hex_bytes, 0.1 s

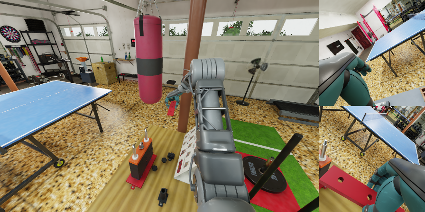R 91 427 732, 0 100 0, -97 0 26, 34, tips 14 20 124, 25 68 125, 7 69 125, -10 43 56. L -366 436 -402, -39 92 4, 92 39 -8, 96, tips 15 12 123, 21 -106 124, 4 -106 125, -13 -107 122. Base. Head -85 30. Camera 802, 0 50 87, 100 0 0

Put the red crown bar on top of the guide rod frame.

800800800800800800CE080080080080080080080080080080080080080080080080080080000080080080080080080080080080080080080072983E82F800800
